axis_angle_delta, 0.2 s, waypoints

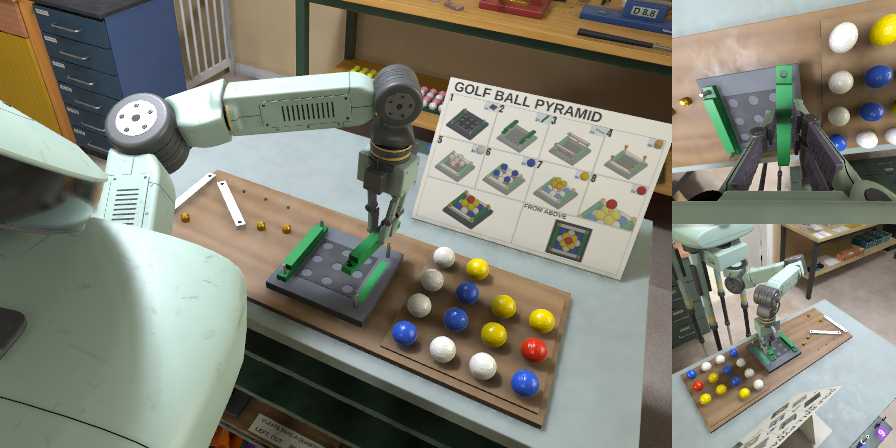R 646 -243 125, 0 0 -100, -40 -92 0, 18. Base. Camera -50 -296 703, 75 14 -64, 22 -98 4

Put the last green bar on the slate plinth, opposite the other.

position: -0.9 -0.2 -0.5; rotation: 0.00 0.00 1.00 7.0; gripper: 0.0
